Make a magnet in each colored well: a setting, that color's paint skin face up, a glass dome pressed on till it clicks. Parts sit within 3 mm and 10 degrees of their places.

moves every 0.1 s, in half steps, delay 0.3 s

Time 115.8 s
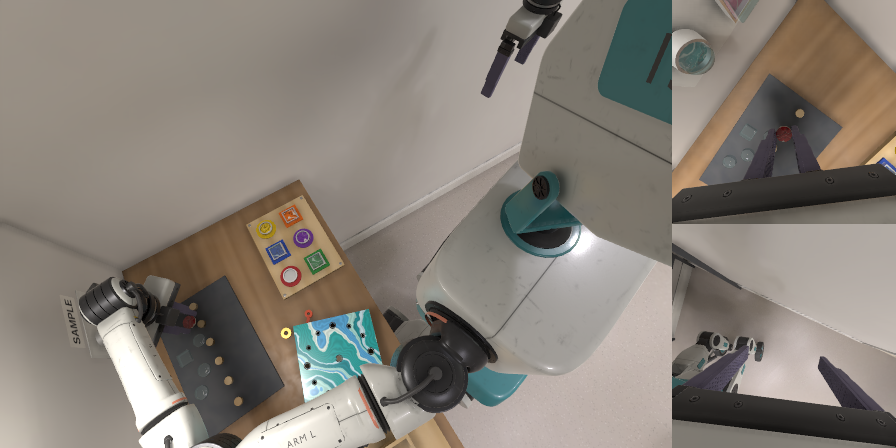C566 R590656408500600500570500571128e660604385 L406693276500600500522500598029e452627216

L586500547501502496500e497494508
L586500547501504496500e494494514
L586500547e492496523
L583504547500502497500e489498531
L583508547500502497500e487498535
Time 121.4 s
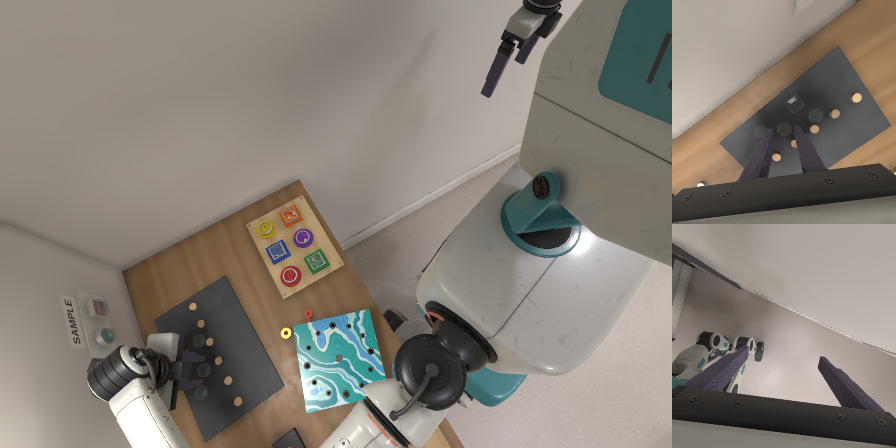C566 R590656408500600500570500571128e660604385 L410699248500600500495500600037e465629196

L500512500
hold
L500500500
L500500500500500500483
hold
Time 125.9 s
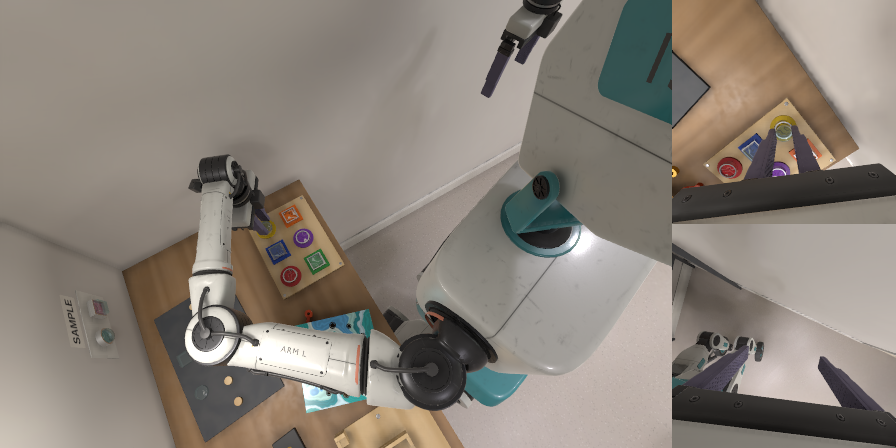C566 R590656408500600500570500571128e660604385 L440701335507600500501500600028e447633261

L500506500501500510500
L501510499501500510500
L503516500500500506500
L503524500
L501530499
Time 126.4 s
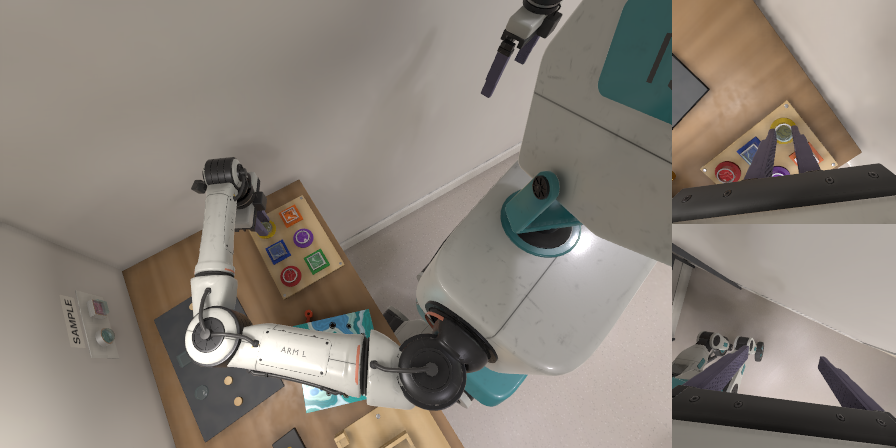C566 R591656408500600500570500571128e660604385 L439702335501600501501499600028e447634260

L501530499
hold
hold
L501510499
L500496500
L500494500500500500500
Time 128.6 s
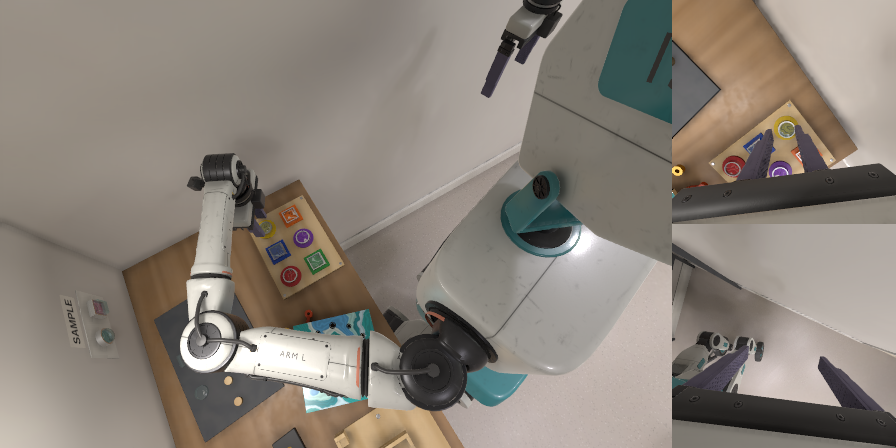C566 R590656408500600500570500571128e660604385 L438694331500600501497499600040e446630256

L455494412500482500500
L455498412499482499500e507494425
L456500411499482499500e511494429
L456500411499484501500e515498436
L455500412499484501500e515500439
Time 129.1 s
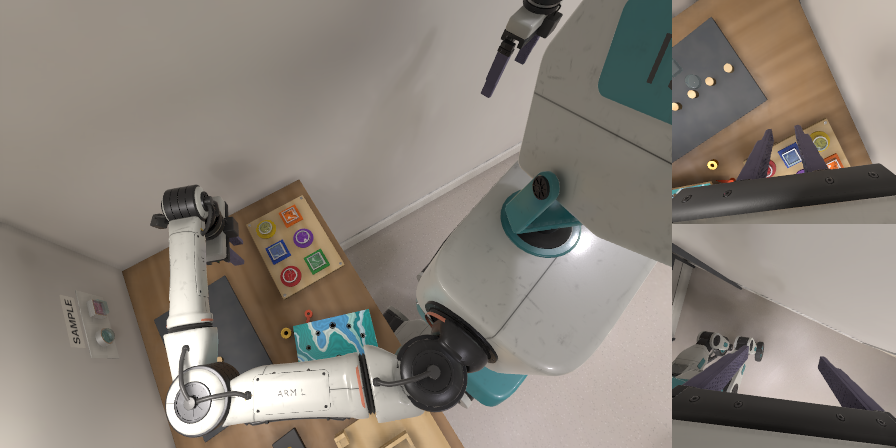C566 R590656408500600500570500571128e660604385 L426690309500600501481499598040e446629236

L455500412500482500500e517500443
L455500412500482500500e518500448
L455500412500482500500e520500455
L455502412497482500500e518500459
L457504412497484500500e518500462
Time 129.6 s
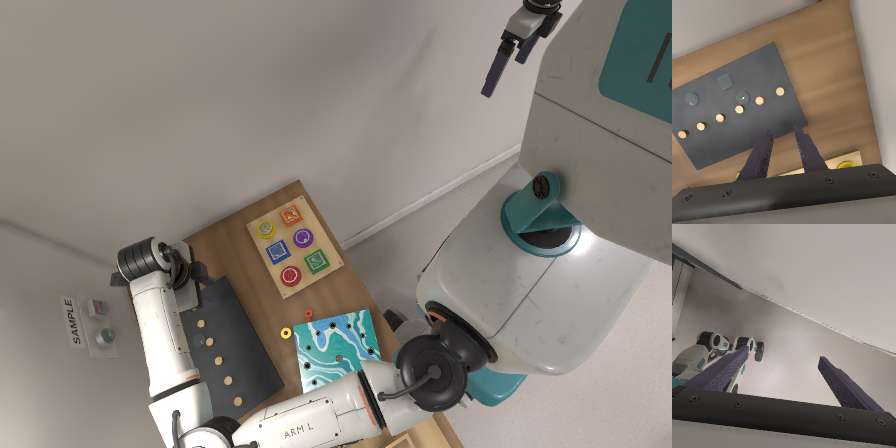C566 R590656408500600500570500571128e660604385 L414690284500600501465499594040e451628219

L456508414500484500500
L459518419500484500500
L465526431499484501500
L476532453499488501500
L486530475499492501500
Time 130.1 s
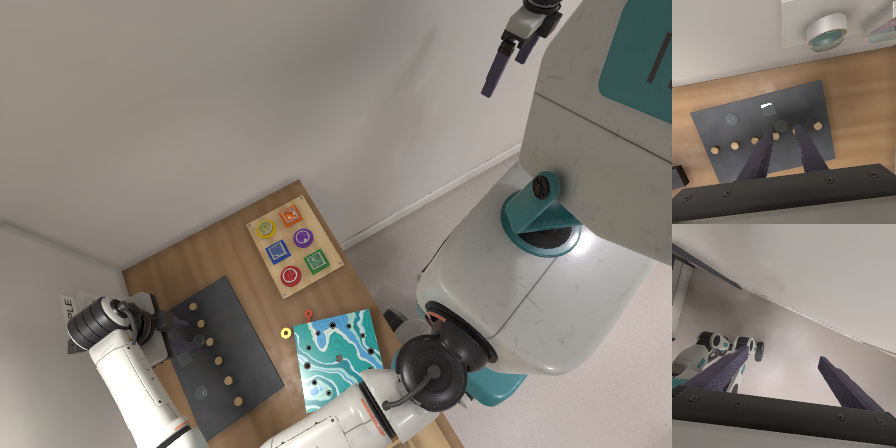C566 R590656408500600500570500571128e660604385 L401692261501600501451500587040e456629209

L494520492
hold
hold
hold
L500526500
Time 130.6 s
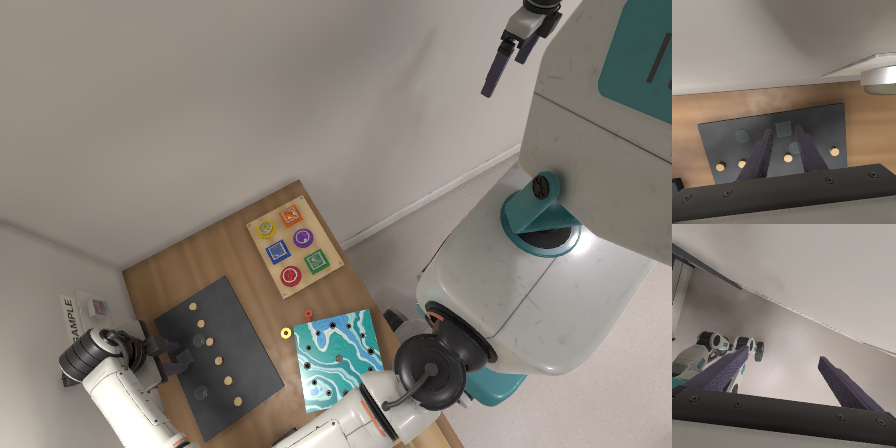C566 R590656408500600500570500571128e660604385 L398698254500600500445500583040e457630207

L500546500
L501536499
L500514500
hold
hold
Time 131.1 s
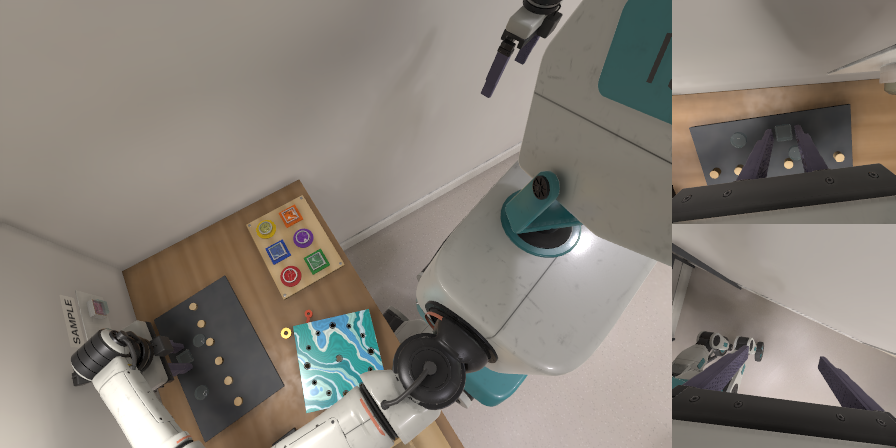C566 R590656408500600500570500571128e660604385 L398705254500600500445500583040e457631208

L500500500500500500480
hold
hold
hold
hold
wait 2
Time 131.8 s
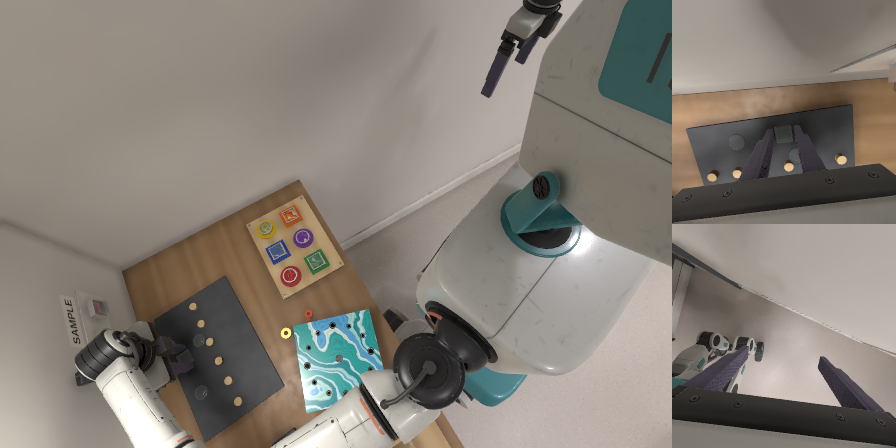C566 R590656408500600500570500571128e660604385 L398705254500600500445500583029e457631208

hold
L500480500
L501460501
L509448514
L518448530501502499500
L534456554
L547468575501502499500
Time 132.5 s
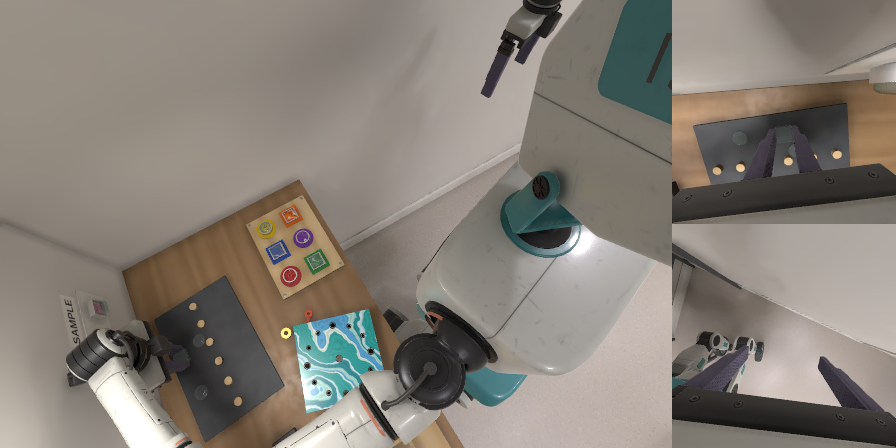C566 R590656408500600500570500571128e660604385 L399698255500600500445500583029e457630207

L552482583503502500500
Re500500500 L554492585e486494525
L555498586503502497500e483494534
L555498589e480498540
L555500589501502499500e480500542
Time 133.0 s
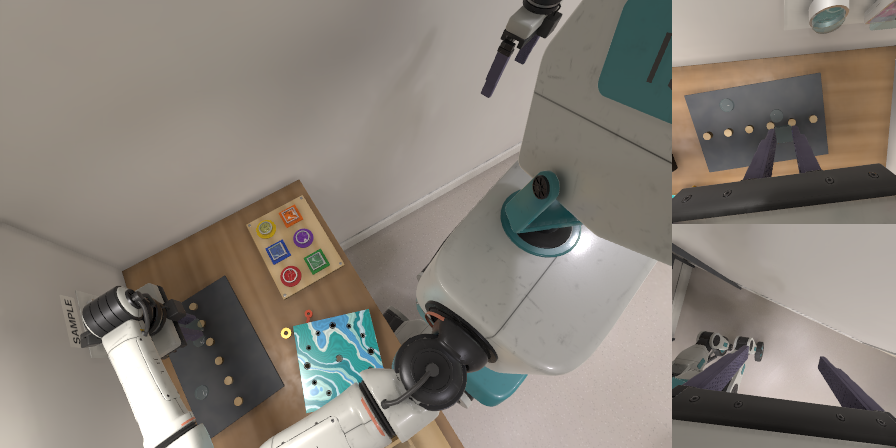C566 R590656408500600500570500571128e660604385 L411691274500600501446499584029e454629212

L554500588503502500500
L554500585504502499500
L555500586
L554500588503502500500
L554500588503502500500
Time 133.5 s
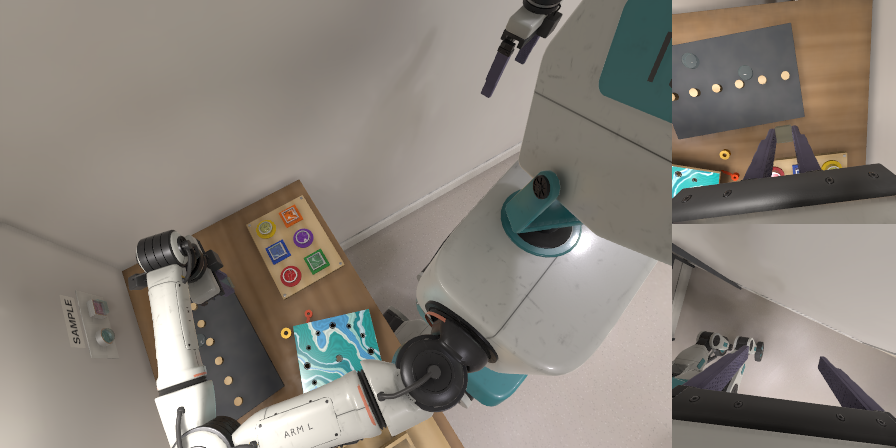C566 R590656408500600500570500571128e660604385 L426690298501600503448498585029e449628225

L555500586e487496569
L555500586501502499500e492496574
L552502586503502500500e496500575
L552506586503502500500e500502576
L550512581504502499500e504504572
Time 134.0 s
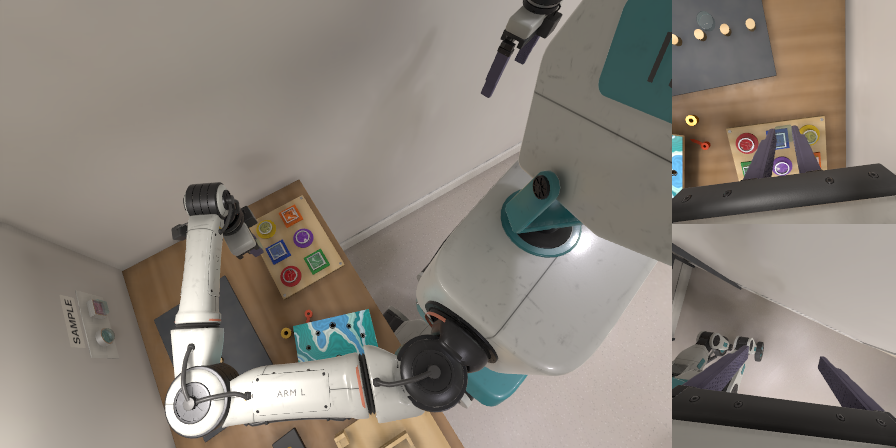C566 R590656408500600500570500571128e660604385 L441690322501600504449497586029e446628244

L544518572
L531526548
L518528527
L506518511503502500500
hold
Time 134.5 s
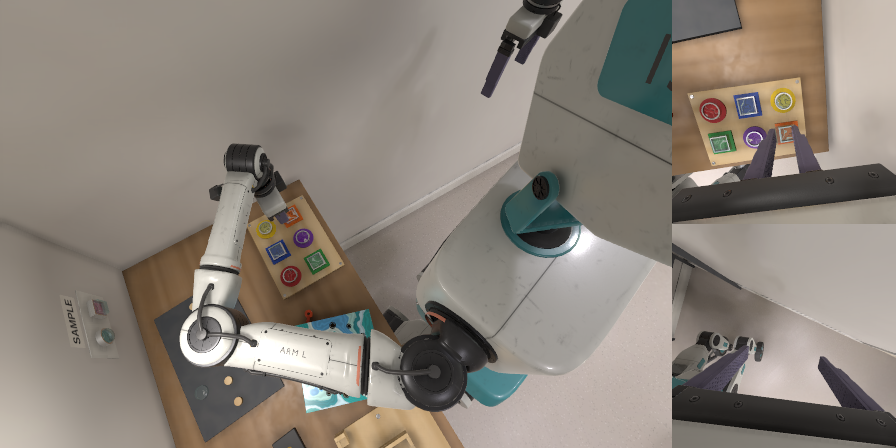C566 R590656408500600500570500571128e660604385 L454695342502600506450496586029e447630263

L500500500
hold
L501502501
L506512503
L510524507
L508524506
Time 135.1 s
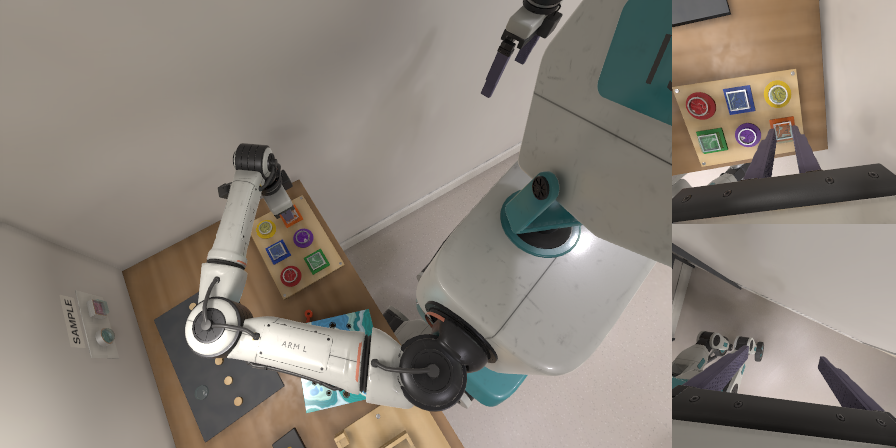C566 R590656408500600500570500571128e660604385 L455697343502600507451494587029e447631264

L501516501
L499506496
L497502492497500500500
L499502496494500500500
L501506501492500503500
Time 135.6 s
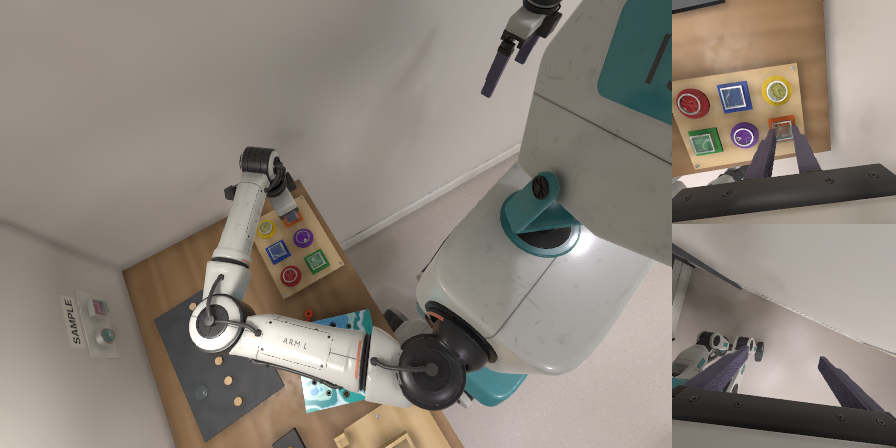C566 R590656408500600500570500571128e660604385 L456702344502600507451495587029e447633264

L501512501490500504500
L500518503492500503500
L499524501
L500530500
L500530500
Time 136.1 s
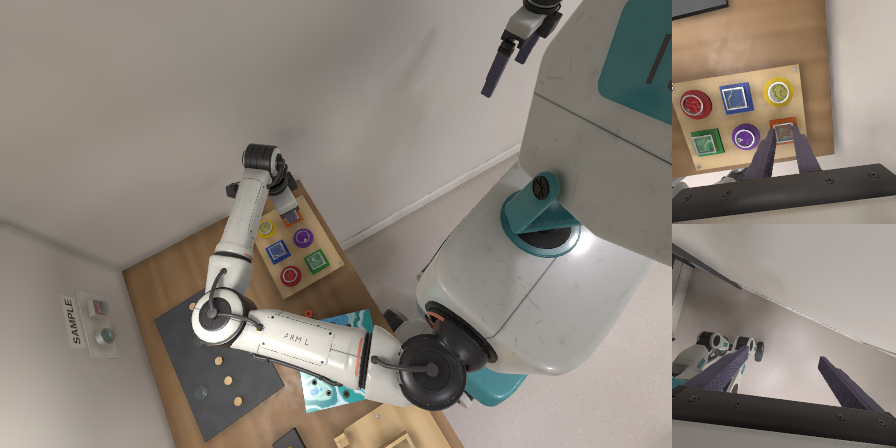C566 R591656408500600500570500571128e660604385 L456703344500600501451499587029e449633269

hold
hold
L500514500
L500498500
L500494500
hold
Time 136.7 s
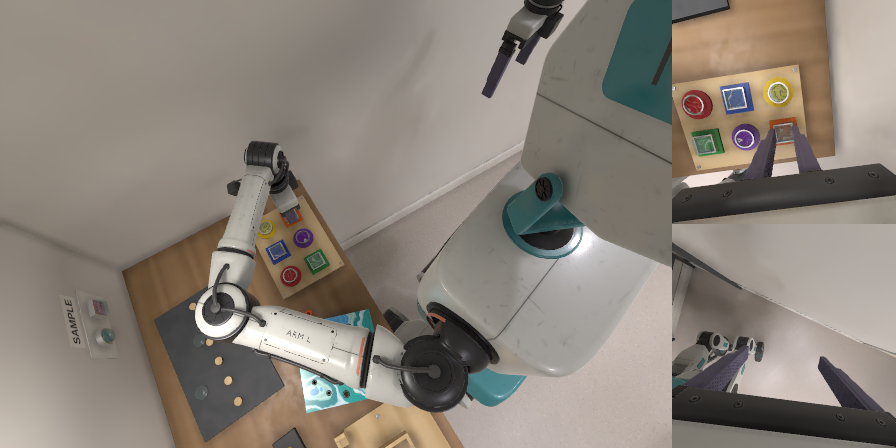C566 R591656408500600500570500571128e660604385 L456703344499600500451500587029e449633269

hold
hold
L501502501
L501506501500500500511
hold
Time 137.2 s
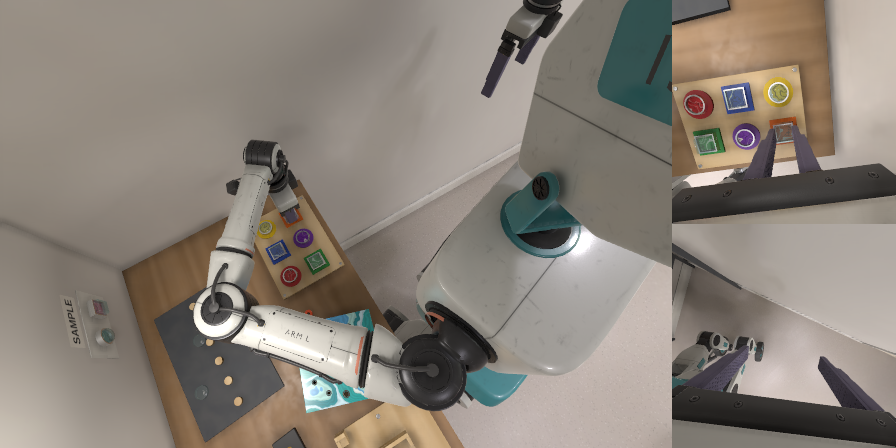C566 R590656408500600500570500571128e660604385 L456702344500600500451500587029e449633269

hold
hold
L500498500
L500482500
L499466496
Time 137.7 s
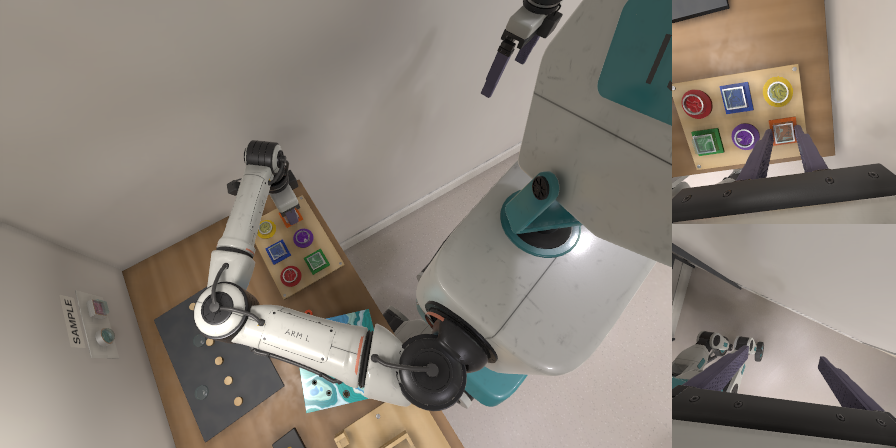C566 R590656408500600500570500571128e660604385 L456703344500600500451500587040e449633269

L493456482
L484454462500498500500
L473464436
L465478417
L462488408
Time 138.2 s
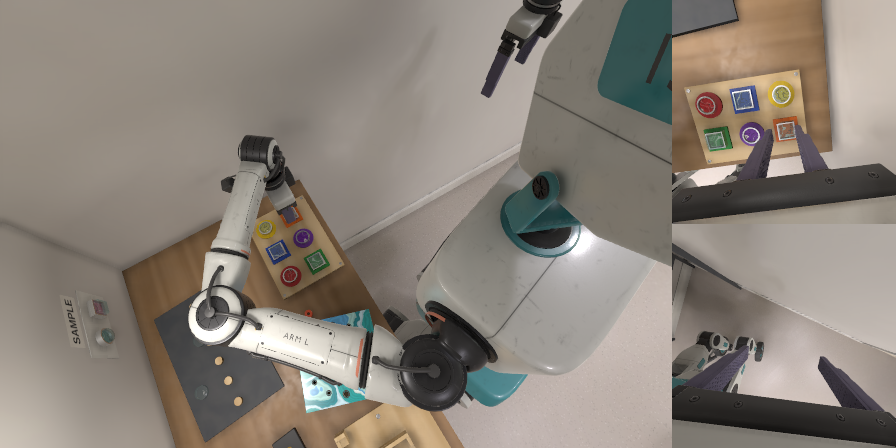C566 R590656408500600500570500571128e660604385 L454694340500600500450500587040e447629265

L462494405499498499500
L462498405
L462500405
L460502407500498500500
L460502407e520496415
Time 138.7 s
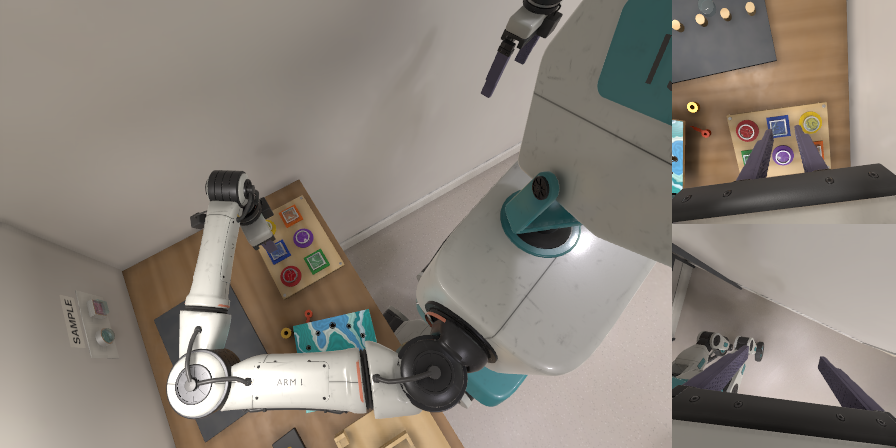C566 R590656408500600500570500571128e660604385 L444690315500600500449500586040e446628240

L462500405497498500500e525494421
L462500405e531498426
L460500407e532500428
L460500407500498500500
L460500407
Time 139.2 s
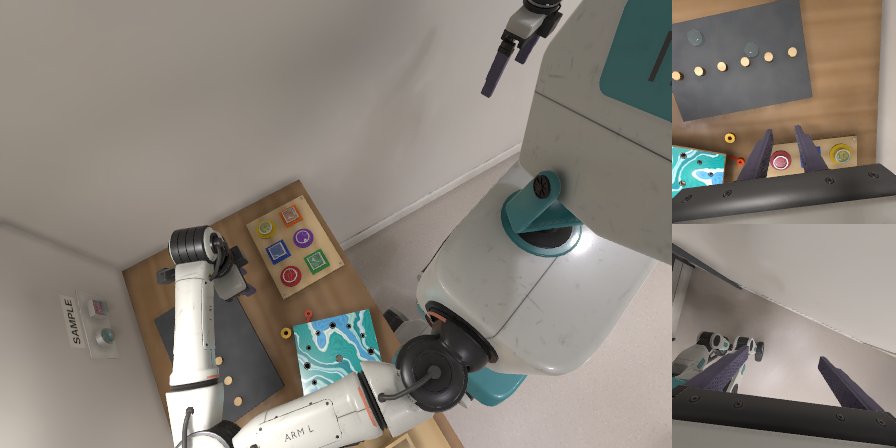C566 R590656408500600500570500571128e660604386 L433691289500600500448500586040e452628217

L462500405
L462500405497498500500
L462502405
L459504405499498501500
L460508407
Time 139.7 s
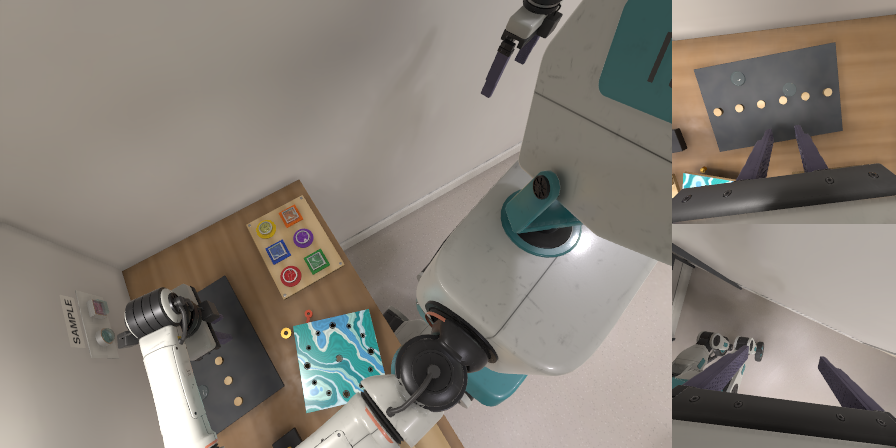C566 R590656408500600500570500571128e660604385 L422690264500600500447500585040e462628200

L465516414500498500500
L469524426
L479532451
L487532473
L496520490
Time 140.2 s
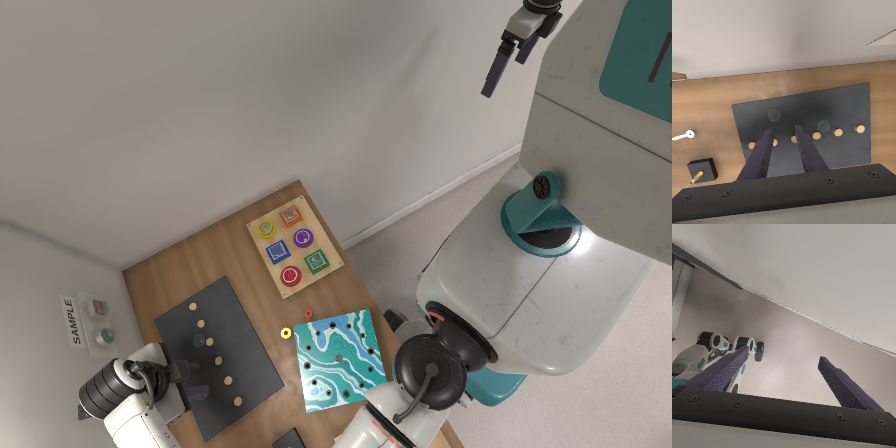C566 R590656408500600500570500571128e660604385 L412694240501600501446500584040e470628191

hold
L500500500
hold
L499504501
L500526500
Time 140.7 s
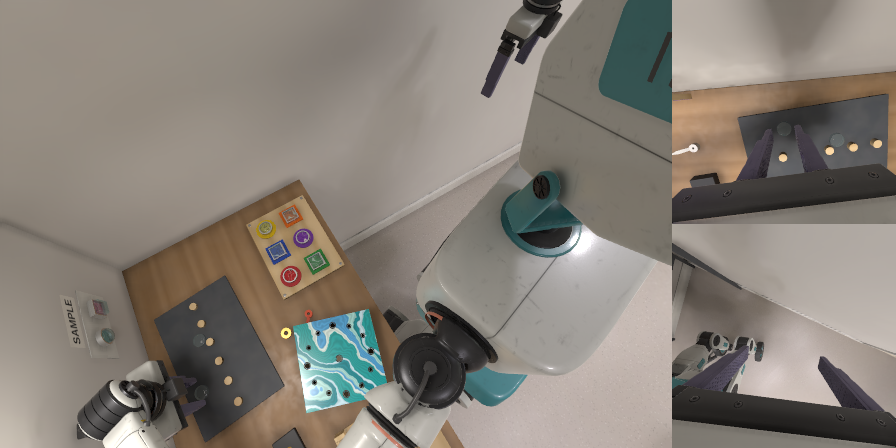C566 R590656408500600500570500571128e660604385 L411698236500600500446500584040e471628191

L500544500
L500534500
hold
hold
L500500500500500500480
hold
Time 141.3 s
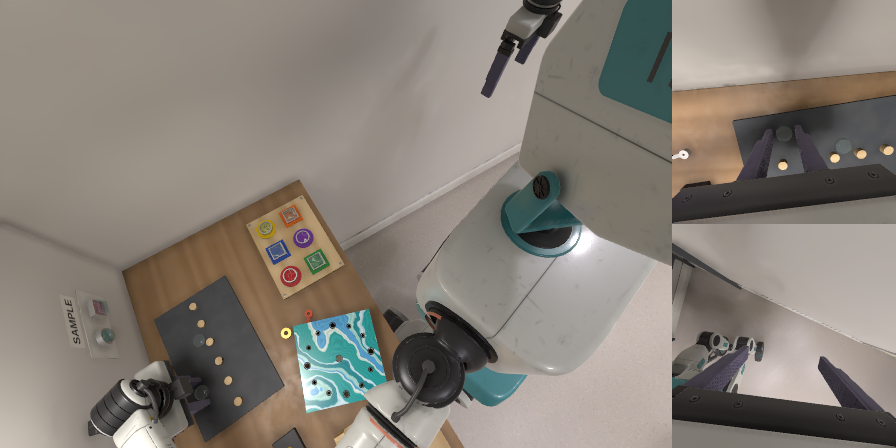C566 R590656408500600500570500571128e660604385 L410705236500600500446500584040e470628191

hold
hold
hold
hold
hold
hold
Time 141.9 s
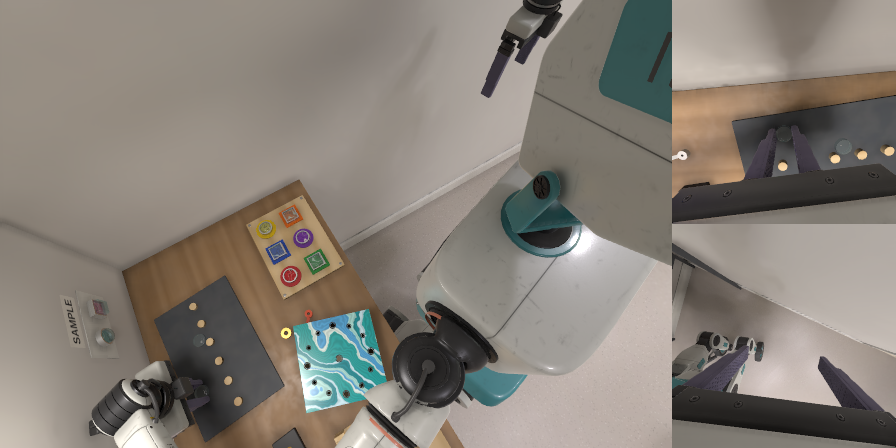C566 R590656408500600500570500571128e660604385 L410705236500600500446500584028e470628191

L500480500
L503460503
L510450513
L518448527500502500500
L534456548500502497500
L547470569501502496500
L554482579
